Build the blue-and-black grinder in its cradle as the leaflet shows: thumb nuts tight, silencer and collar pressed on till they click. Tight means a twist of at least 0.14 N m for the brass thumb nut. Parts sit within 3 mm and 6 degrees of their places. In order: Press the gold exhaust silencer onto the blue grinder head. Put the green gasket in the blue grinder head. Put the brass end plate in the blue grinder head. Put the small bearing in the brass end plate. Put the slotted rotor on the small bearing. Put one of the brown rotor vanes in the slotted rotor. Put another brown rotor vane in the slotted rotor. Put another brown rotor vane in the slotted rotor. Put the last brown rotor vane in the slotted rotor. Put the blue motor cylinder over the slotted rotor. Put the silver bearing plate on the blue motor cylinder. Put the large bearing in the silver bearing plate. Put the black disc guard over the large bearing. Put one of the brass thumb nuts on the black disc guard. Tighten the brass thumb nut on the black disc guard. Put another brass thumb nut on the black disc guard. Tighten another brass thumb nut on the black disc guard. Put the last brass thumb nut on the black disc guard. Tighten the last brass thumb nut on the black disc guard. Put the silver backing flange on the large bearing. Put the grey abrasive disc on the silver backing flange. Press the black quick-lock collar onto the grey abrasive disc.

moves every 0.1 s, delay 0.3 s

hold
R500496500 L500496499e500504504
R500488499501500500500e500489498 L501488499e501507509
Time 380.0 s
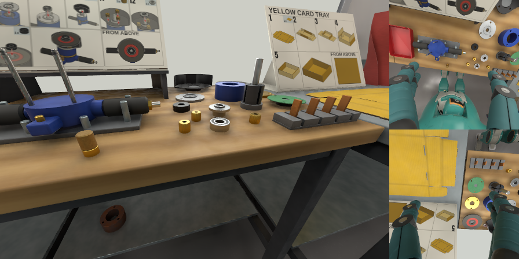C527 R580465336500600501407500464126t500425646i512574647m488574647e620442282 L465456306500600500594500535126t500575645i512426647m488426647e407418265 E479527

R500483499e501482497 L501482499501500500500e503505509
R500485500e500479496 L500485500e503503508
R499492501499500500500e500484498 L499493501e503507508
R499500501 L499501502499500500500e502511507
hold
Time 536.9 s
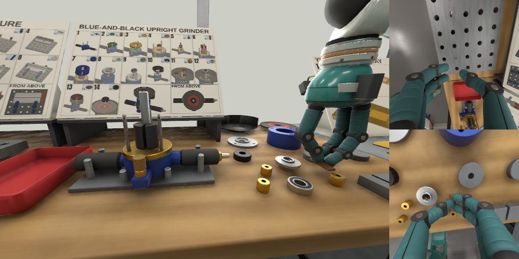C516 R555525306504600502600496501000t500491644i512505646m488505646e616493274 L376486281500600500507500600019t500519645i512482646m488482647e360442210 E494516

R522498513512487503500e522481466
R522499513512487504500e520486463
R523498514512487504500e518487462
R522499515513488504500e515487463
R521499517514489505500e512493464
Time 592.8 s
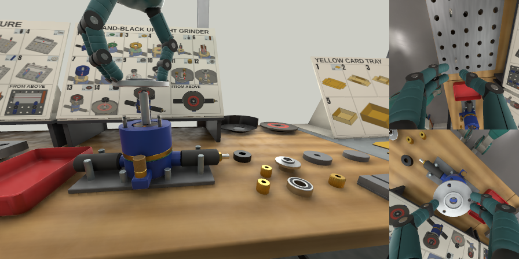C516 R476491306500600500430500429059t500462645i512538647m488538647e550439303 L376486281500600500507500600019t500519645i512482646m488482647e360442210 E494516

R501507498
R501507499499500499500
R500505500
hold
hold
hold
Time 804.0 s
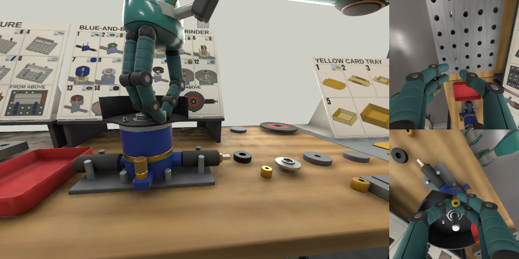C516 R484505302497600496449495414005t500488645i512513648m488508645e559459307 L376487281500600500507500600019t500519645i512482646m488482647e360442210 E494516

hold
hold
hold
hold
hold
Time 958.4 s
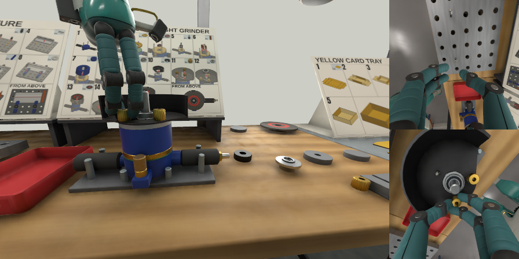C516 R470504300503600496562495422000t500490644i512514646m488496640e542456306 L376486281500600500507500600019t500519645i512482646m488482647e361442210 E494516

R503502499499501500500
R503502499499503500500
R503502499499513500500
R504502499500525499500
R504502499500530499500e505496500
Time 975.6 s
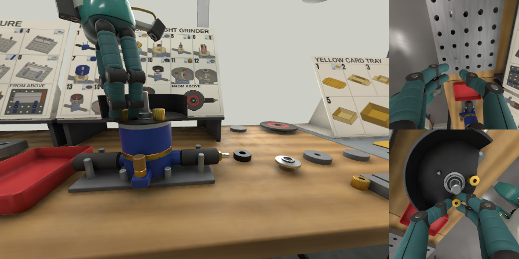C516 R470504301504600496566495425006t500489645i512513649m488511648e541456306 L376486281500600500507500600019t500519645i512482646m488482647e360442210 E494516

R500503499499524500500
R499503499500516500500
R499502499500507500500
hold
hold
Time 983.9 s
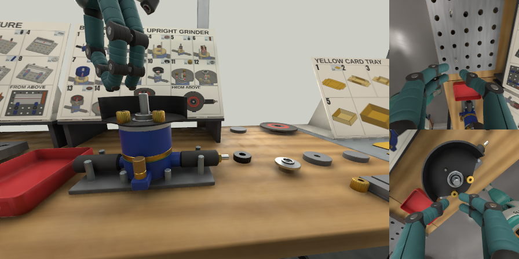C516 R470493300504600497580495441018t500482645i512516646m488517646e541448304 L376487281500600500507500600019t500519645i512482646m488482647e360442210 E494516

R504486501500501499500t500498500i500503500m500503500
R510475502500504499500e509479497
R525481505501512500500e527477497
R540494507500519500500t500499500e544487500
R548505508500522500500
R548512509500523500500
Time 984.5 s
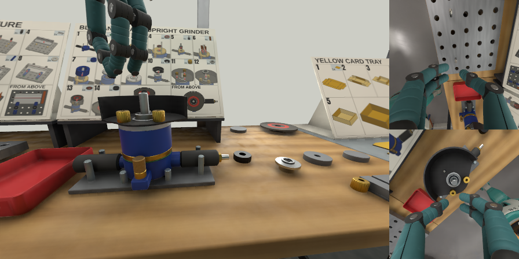C516 R472487300504600497579495439021t500481645i512518646m488519646e542443303 L376486281500600500507500600019t500519645i512482646m488482647e360442210 E494516

R548515508500523500500
R548515506500523500500
R549515503500523499500e550504488
R549515501499522499500e548502484
R548515498499522500500
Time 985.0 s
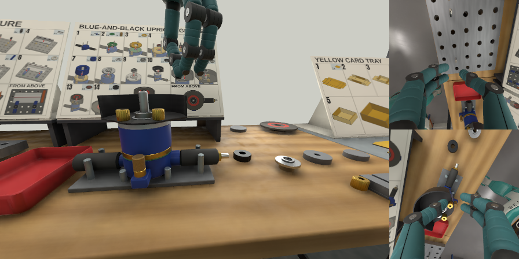C516 R496489304502600496548496413023t500480645i512519646m488520646e569442303 L376486281500600500507500600019t500519645i512482646m488482647e360442210 E494516

R548515496500522500500
R548515494500522499500
R547514492500522499500
R547514490500521500500
R547514489500521500500
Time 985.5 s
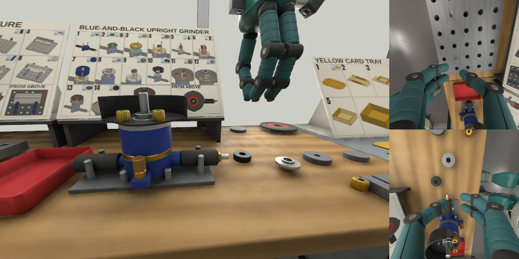C516 R523498304500600496507496400023t500480645i512519646m488520646e596445293 L376486281500600500507500600019t500519645i512482646m488482647e360442210 E494516

R546515488500521499500
R543517488500519499500
R535523491499516500500
R525528494499512500500
R514528496500506500500
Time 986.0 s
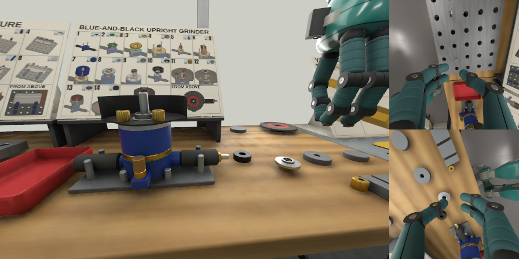C516 R549506298499600496467496406023t500480645i512519646m488520646e618447272 L376486281500600500507500600019t500519645i512482646m488482647e360442210 E494516

R506523498500502500500
R502514499500501500500
R501506500
R500502500
hold
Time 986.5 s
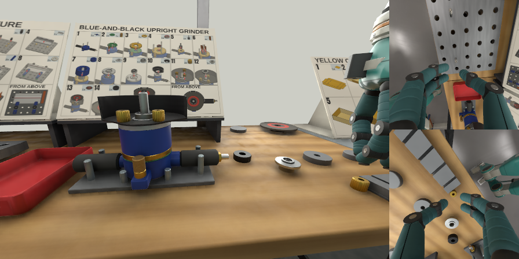C516 R561520295498600496450495413023t500480645i512519646m488520646e626448260 L376486281500600500507500600019t500519645i512482646m488482647e360442210 E494516

hold
hold
R498508501500492500500t500501500i500499500m500499500
R495516502500485500500t500505498i500497499m500497499
R496516501500489500500t500501500i500499500m500499500
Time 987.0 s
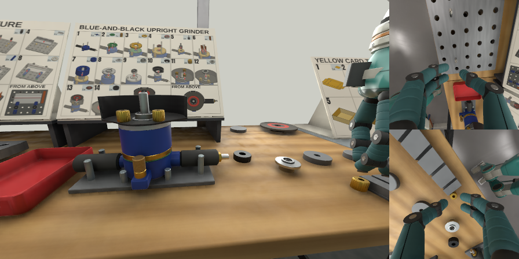C516 R561522295498600496450496414023t500480645i512519646m488520646e626449260 L376486281500600500507500600019t500519645i512482646m488482647e360442210 E494516

R498512500500495500500t500504499i500497499m500497499
R500510500t500498501i500502501m500501501
R500508500i500501501m500500501
R500505500
hold
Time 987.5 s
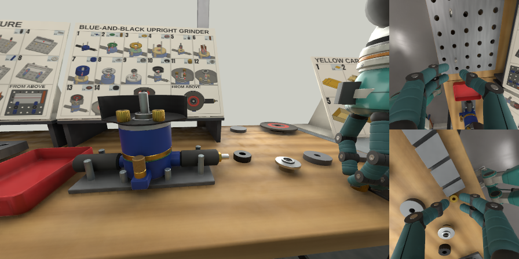C516 R560528295499600496464495407018t500483644i512517646m488518646e625452264 L376486281500600500507500600019t500519645i512482646m488482647e360442210 E494516

hold
R500500500
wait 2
Rt500504501i500495500m500494500
hold
Rt500505500i500495500m500494500
Rt500506500i500494500m500495500
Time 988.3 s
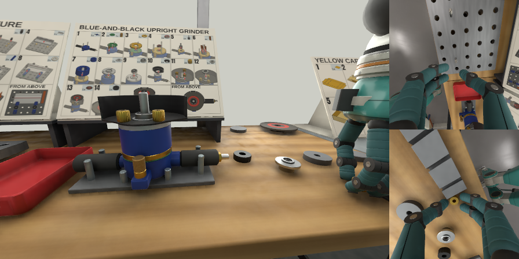C516 R560530295499600496464496407021t500481645i512519647m488518647e625453265 L376486281500600500507500600019t500519645i512482646m488482647e360442210 E494516

Rt500504498i500497499m500497499
Rt500508496i500493497m500494497
Rt500512494i500490495m500492496
hold
Ri500488495m500495498
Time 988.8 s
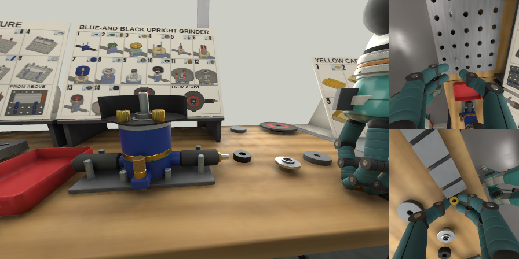C516 R560530295499600496464496407011t500485646i512514648m488511647e625453265 L376486281500600500507500600019t500519645i512482646m488482647e360442210 E494516

Ri500487495
Rt500509497i500486495
hold
hold
R498500500
R496499500
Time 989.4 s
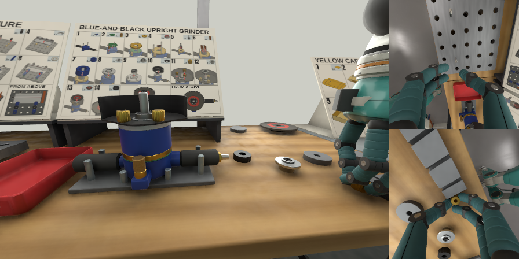C516 R560530295499600496464496407004t500488644i512516647m488503643e625453265 L376486281500600500507500600019t500519645i512482646m488482647e360442210 E494516

R494499499
R493500499i500485494m500499500
R494500499
R495500500
R497501500
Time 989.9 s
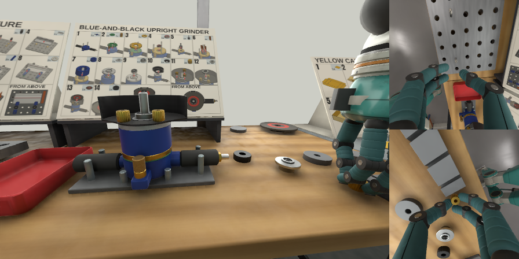C516 R559530295499600496464496407004t500489645i512516647m488503643e624453266 L376486281500600500507500600019t500519645i512482646m488482647e360442210 E494516

hold
hold
hold
Rt500505498i500492497
Rt500501500i500499500
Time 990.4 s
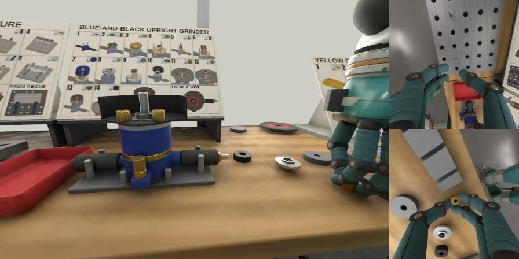C516 R556530295499600496464496407003t500489645i512516647m488502643e623454268 L376486281500600500507500600019t500519645i512482646m488482647e360442210 E494516

Rt500498500i500502500m500502500
Rt500497500i500503500m500503500
Rt500496500i500504500m500505501
Rt500494500i500505500m500511502
Rt500494500i500503499m500512502
Rt500494500i500500499m500511502
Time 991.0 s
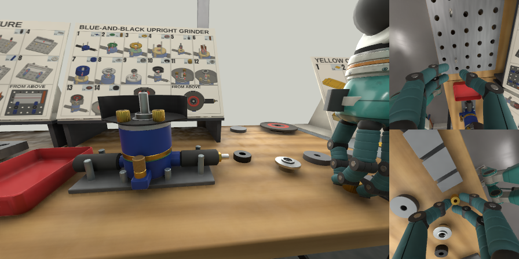C516 R556530295499600496464496407007t500486645i512518647m488503643e623454268 L376486281500600500507500600019t500519645i512482646m488482647e360442210 E494516

Rt500495501m500508502
hold
Rt500497501i500499500m500503501
hold
hold
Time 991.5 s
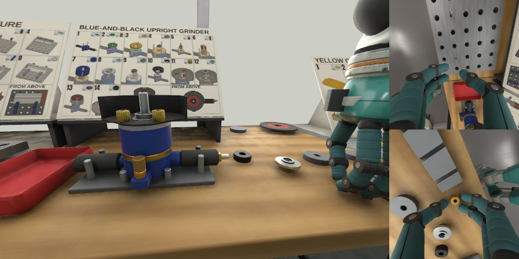C516 R556530295499600496464496407022t500480645i512521646m488516645e623454268 L376486281500600500507500600019t500519645i512482646m488482647e360442210 E494516

hold
R501500500
R502500499
R503500499
R504500499t500500501
R503500499t500501500
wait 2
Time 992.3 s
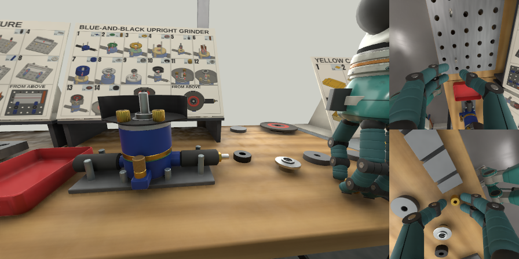C516 R557530295499600496464496407025t500477646i512520646m488519646e623454267 L376486281500600500507500600019t500519645i512482646m488482647e360442210 E494516

Rt500501500
Rt500501500
Rt500506499i500496500m500496500
hold
Rt500506500i500496500m500496500
Rt500504500i500496500m500496500
Rt500504500i500496500m500496500
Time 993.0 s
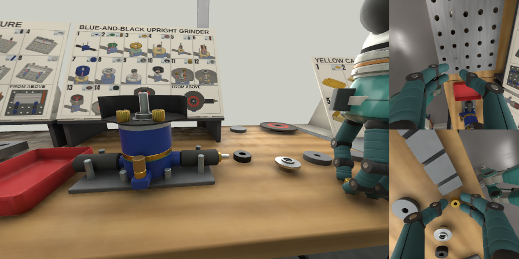C516 R558530294499600496464496407023t500479646i512519646m488519646e624453266 L376486281500600500507500600019t500519645i512482646m488482647e360442210 E494516

Rt500505500i500496500m500496500
Rt500500501i500496500m500495500
Rt500501500i500499500m500499500
Rt500506497i500496498m500495498
Rt500513494i500492497m500492496
Rt500517492i500489495m500488495
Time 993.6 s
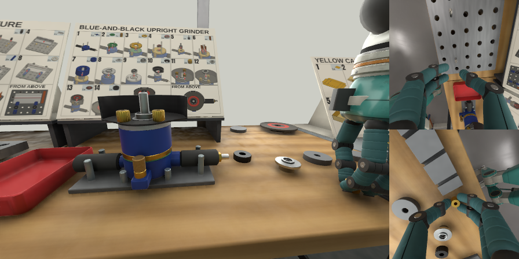C516 R557530294499600496464496407010t500486646i512513647m488513647e624453266 L376486281500600500507500600019t500519645i512482646m488482647e360442210 E494516

Rm500489495
Ri500488495m500488495
hold
hold
hold
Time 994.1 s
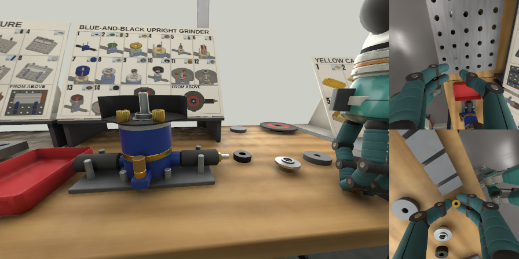C516 R557530294499600496464496407007t500488645i512512646m488512646e624453266 L376486281500600500507500600019t500519645i512482646m488482647e360442210 E494516

R501494500
R501488500
R500483500
R499483500
R500489500
R500496500
hold
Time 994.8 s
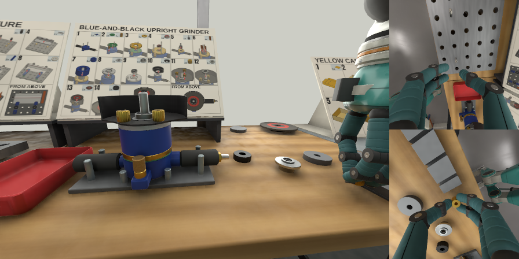C516 R558526294498600496464496407006t500488645i512512646m488512646e624452265 L376486281500600500507500600019t500519645i512482646m488482647e360442210 E494516

hold
hold
hold
R498486501500501500500
R494472502500503500500e496488501
R482466505500507500500e489489513
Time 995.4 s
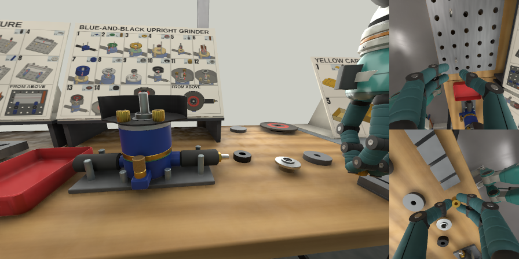C516 R558523294498600496464496407006t500488645i512512646m488512646e624451264 L376486281500600500507500600019t500519645i512482646m488482647e360442210 E494516

R469468508500511499500
R460474510500514499500
R456479510500516500500
R454482510500517500500
R454482511500518500500
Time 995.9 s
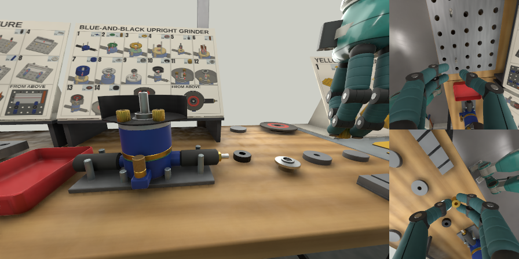C516 R547508297498600496452496412006t500488645i512512646m488512646e620447270 L376486281500600500507500600019t500519645i512482646m488482647e360442210 E494516

R454482511500518500500e459490529
R454482511500517500500e458488525
R453482511500517500500e455488522
R453483511501517500500
R454483511501517500500
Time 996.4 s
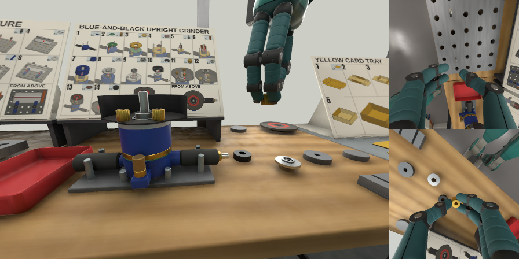C516 R522497303497600497426496433006t500488645i512512646m488512646e599444290 L376486281500600500507500600019t500519645i512482646m488482647e360442210 E494516

R454482511501518501500
R454482511500518501500
R454483511500517500500e455488504
R455488510501516500500e455488501
R459495509501515500500e459494500
